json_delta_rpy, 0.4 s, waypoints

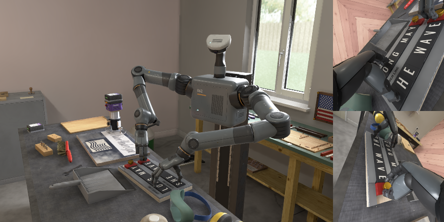R 458 -166 53, 0 -1 -100, 72 69 0, 19, tips 16 29 123, 25 65 124, 6 64 124, -14 43 56. L 544 80 44, 2 0 -100, -80 61 -2, 96, tips 18 9 122, 29 -106 123, 6 -107 124, -18 -107 121. Base. Camera 1368 845 674, -70 -66 -27, -69 73 1

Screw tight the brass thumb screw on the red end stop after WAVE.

{"right": {"position": {"x": 2.3, "y": 2.1, "z": -1.0}, "rotation": {"roll": 0.1, "pitch": 0.2, "yaw": -42.2}, "grip": 0.04, "thumb": {"thumb_x": 2.2, "thumb_y": 11.9, "thumb_z": -3.1}, "index": {"index_x": 0.0, "index_y": -5.6, "index_z": -1.1}, "middle": {"middle_x": 0.0, "middle_y": -4.1, "middle_z": -1.3}, "ring": {"ring_x": 0.1, "ring_y": -0.3, "ring_z": 0.0}}, "left": {"position": {"x": -0.9, "y": 0.6, "z": -6.5}, "rotation": {"roll": 0.4, "pitch": 1.3, "yaw": 0.0}, "thumb": {"thumb_x": -0.1, "thumb_y": -0.2, "thumb_z": 0.5}, "middle": {"middle_x": 0.0, "middle_y": 0.9, "middle_z": 2.1}}}
